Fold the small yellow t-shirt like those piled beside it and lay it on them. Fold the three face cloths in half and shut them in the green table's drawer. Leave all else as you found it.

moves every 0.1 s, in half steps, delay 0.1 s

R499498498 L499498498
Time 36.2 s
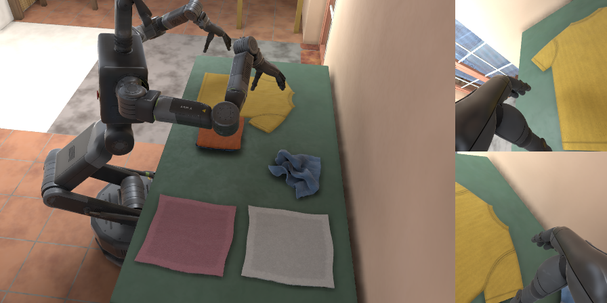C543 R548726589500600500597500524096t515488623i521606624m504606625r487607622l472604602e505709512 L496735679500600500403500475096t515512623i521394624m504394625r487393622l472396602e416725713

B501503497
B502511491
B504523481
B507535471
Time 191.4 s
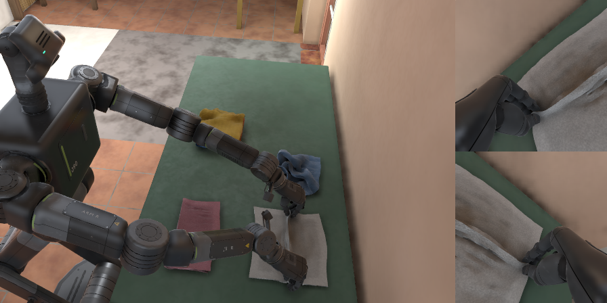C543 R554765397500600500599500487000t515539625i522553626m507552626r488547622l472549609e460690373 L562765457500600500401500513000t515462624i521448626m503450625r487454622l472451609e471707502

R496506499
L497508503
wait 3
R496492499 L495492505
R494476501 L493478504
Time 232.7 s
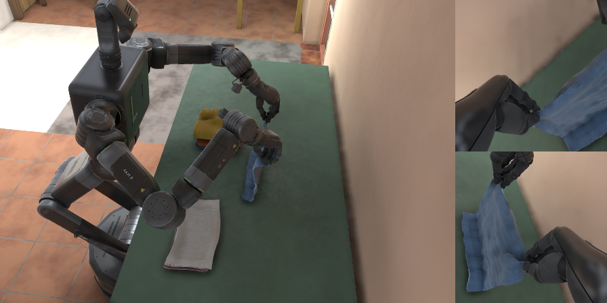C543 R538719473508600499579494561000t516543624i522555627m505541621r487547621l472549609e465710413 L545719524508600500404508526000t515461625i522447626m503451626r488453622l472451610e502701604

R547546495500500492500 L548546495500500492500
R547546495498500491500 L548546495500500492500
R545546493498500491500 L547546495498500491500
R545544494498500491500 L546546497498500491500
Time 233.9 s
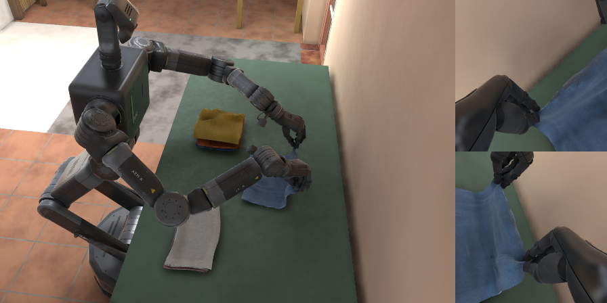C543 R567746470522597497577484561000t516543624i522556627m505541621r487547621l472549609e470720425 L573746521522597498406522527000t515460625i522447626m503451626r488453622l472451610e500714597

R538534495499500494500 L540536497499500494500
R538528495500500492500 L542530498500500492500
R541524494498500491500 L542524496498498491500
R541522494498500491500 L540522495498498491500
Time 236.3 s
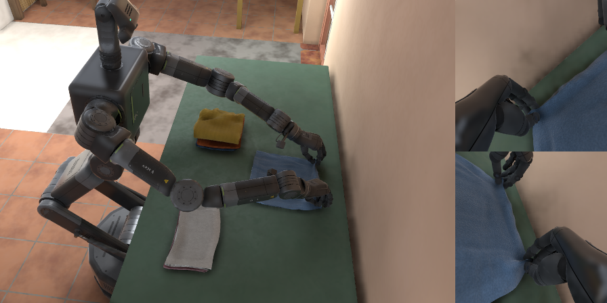C543 R585763466530595496576479561012t515536623i522567626m504560624r487566623l471567610e477721438 L592763518530595496408530525015t516467623i521437625m504436625r486432623l471432611e500719583

R499496496i498512498m501522501r501508499l501509499 L502496499t499517501i500486500m500489500l501491498
R499496496t500493500i499506497m501517499l501505499 L504498501501500502500i500494500m500496500l501496499
R499496496500500502500t500501500m501513500 L504500501t500505500
R499498496i499497499r500501500 L504500501501500502500i500502500
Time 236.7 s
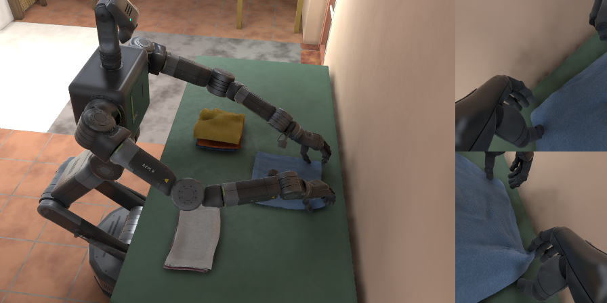C543 R585763465529596496576479561049t515516624i521583624m504577624r488574622l472576609e478721439 L593763518529596496408529525042t515481624i521424625m504425625r488426621l472424609e500718582

R499498496500500502500i499494500m501505501 L504500501
R499492494501500504500i499492500 L503494503499500504500t500501500
R499478494501502506500i499491501m501502502 L503484505501500506500t499500500
R501470494502504509500i499490501m501500502 L503474505500500508500
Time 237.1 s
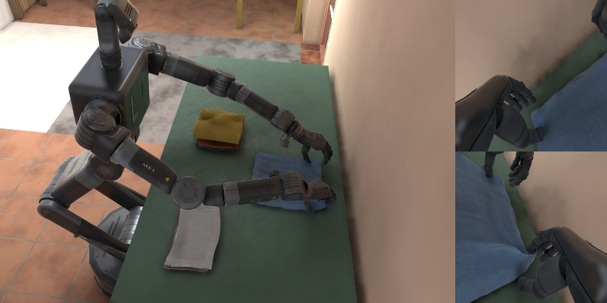C543 R585762464526597497577482561046t515518624i521580625m504580625r488575622l472577609e479719439 L594762519526597497407526525043t515484624i521426625m504425625r488426621l472424609e501716580

R499468494502506509500i499491500 L503466503500500508500t499498500e510470492
R495460495503510511500i499492500m501499501 L495460505501500511500t500497500
R486448499502520515500 L485448509502498515500
R481438502504526517500m500499500e506466483 L474438512502494519500
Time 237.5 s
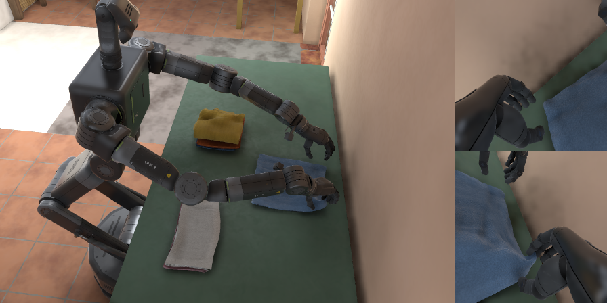C543 R585756463519598497581486556041t515519624i521573625m504577626r488575622l472577609e480715439 L594756519519598498405519525041t515482624i521426625m504425625r488426621l472424609e502712580

R479436503506530518500m500499500 L472432512501494521500
R477436501506530518500 L472436512501494521500
R479434503505530520500i500499499m501499500 L474436512502494519500
R470438503503530519500i500501500 L466440514502492517500
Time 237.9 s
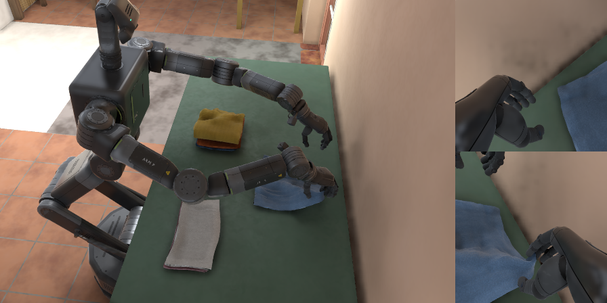C543 R580742463504600498594497535039t515519624i521570625m504576626r488575622l472577609e481707435 L588742522504600499402504521040t515481624i521426625m504425625r488426621l472424609e505703582

R455444507502534517500i500502500 L453444515502494517500
R443452507501536513500i500503500m500499500 L443452515502494515500
R438452508499536512500m500498500 L439452514503494513500e502478525
R438452508499536514500i500504500m500497499 L439452514503492513500
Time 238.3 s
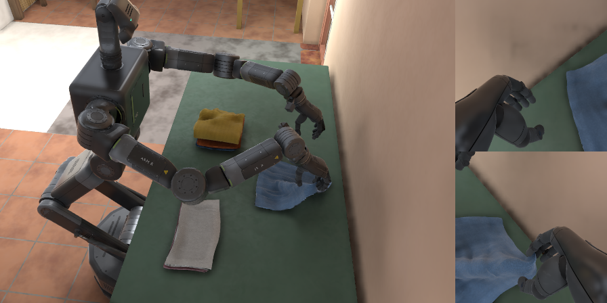C543 R570732464494600500599506512040t515519624i521571625m504576626r488575622l472577609e480705430 L577732525494600501402494516040t515481624i521426625m504425625r488426621l472424609e505699587

R440452508499536514500 L440454516503494513500
R451464506499530512500i499504501m500497499 L453464513501496511500
R474480504m500497499 L475480508501498506500
Ri499504500
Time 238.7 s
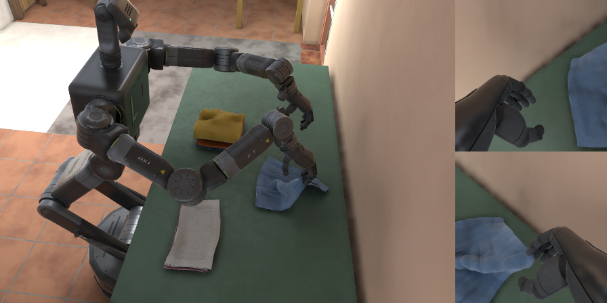C543 R560725465487599501599513492040t515519624i521573625m504576626r488575622l472577609e479702429 L568725527488599502402487513040t515481624i521426625m504425625r488426621l472424609e505697591

Ri500504500
Rm500496499
hold
Rm501496499
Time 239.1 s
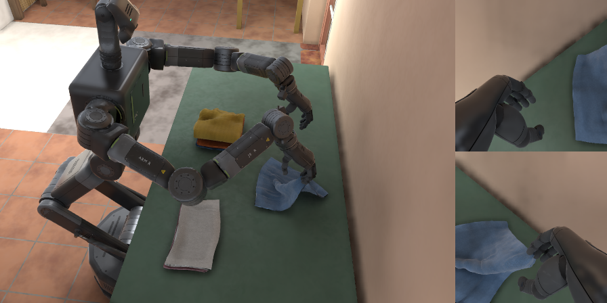C543 R561725465486599501599514492041t515519624i521575625m503574625r488575622l472577609e479702429 L568725527487599502402487513040t515481624i521426625m504425625r488426621l472424609e505696591

hold
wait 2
R499500498500502498500m501498500
R507516481499508494500
R517534463499514489500i500501501m500499500
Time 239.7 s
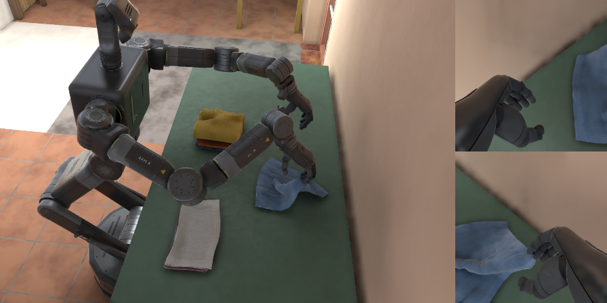C543 R561726464488599501599512490041t515519624i521575625m504574625r488575622l472577609e479703428 L568725527487599502402487513040t515481624i521426625m504425625r488426621l472424609e505696591

R522548452497516489500
R524548452497518487500 L498498500
R524548454497518487500
R524544454499518487500
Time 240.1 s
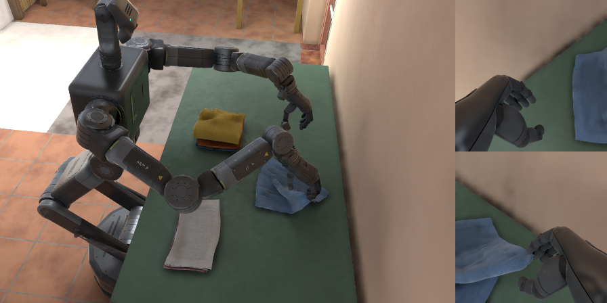C543 R566735456495600501598505480041t515519624i521575626m504574625r488575622l472577609e476707426 L568725527487599502402487513040t515481624i521426625m504425625r488426621l472424609e505696591

R521546458499516487500e490518491
R517544465497516489500i500500499m501499499
R516544469496516491500
R516542469496514491500
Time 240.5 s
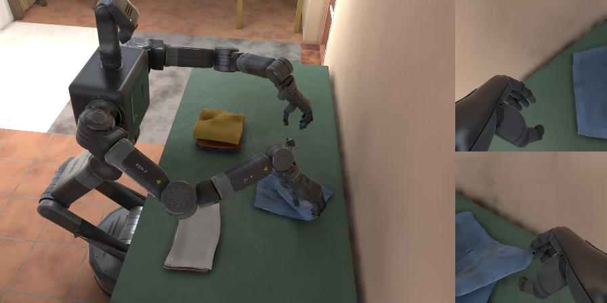C543 R571746446503600499594496467040t515519624i521574625m504573625r488575622l472577609e474712425 L568725527487599502402487513040t515481624i521426625m504425625r488426621l472424609e505697591

R516544469498514491500i499501500
R514544468498514493500m500501500
R510540476497512495500
R509536482497510495500
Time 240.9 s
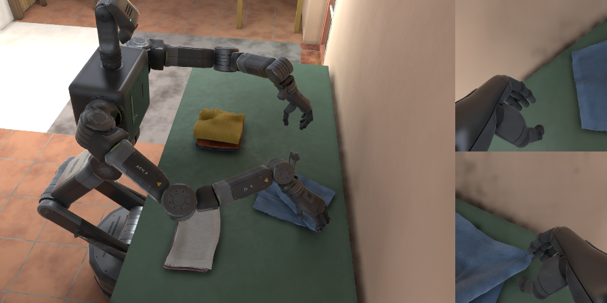C543 R575755440508600497591492459041t515519624i521575625m504574625r488575622l472577609e473716426 L568725527487599502402487513040t515481624i521426625m504425625r488426621l472424609e505697591

R508534485499508496500
R505532487499508498500
R502520492m500500501
hold
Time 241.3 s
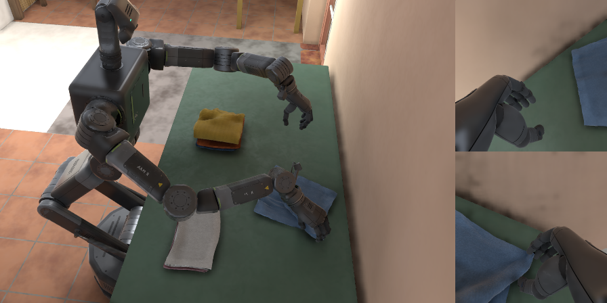C543 R576762437509599495588490454041t515519624i521575625m504575625r488575622l472577609e473718428 L568725527487599502402487513040t515481624i521426625m504425625r488426621l472424609e505697591

Ri499500501
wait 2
Ri500506500m500497500
Ri500520499m500493499
Ri500513500
